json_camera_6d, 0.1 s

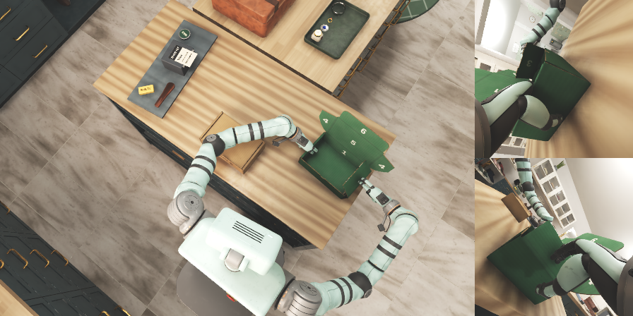R 508 117 1356, -21 -31 93, -59 -72 -37, 52, tips 13 7 105, 18 70 105, 4 73 105. L 317 -37 1479, 42 19 89, -72 -53 45, 6, tips 10 -31 103, 17 -49 104, 4 -51 104. Base. Camera 1444, -4 -28 -96
{"right": {"position": [0.508, 0.117, 1.356], "rotation": [-0.781, 0.624, 0.034, -0.590, -0.718, -0.369], "gripper": 0.052, "thumb": [0.013, 0.007, 0.105], "index": [0.018, 0.070, 0.105], "middle": [0.004, 0.073, 0.105]}, "left": {"position": [0.317, -0.037, 1.479], "rotation": [-0.556, 0.826, 0.091, -0.715, -0.531, 0.454], "gripper": 0.006, "thumb": [0.010, -0.031, 0.103], "index": [0.017, -0.049, 0.104], "middle": [0.004, -0.051, 0.104]}, "base": [0.000, 0.000, 0.000]}

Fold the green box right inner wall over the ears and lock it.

{"right": {"position": [0.489, 0.098, 1.363], "rotation": [-0.787, 0.617, 0.027, -0.572, -0.712, -0.406], "gripper": 0.038, "thumb": [0.014, 0.019, 0.104], "index": [0.018, 0.063, 0.105], "middle": [0.004, 0.070, 0.105]}, "left": {"position": [0.317, -0.035, 1.486], "rotation": [-0.557, 0.825, 0.099, -0.713, -0.535, 0.454], "gripper": 0.000, "thumb": [0.013, -0.038, 0.101], "index": [0.017, -0.044, 0.102], "middle": [0.003, -0.048, 0.104]}, "base": [0.000, 0.000, 0.000]}
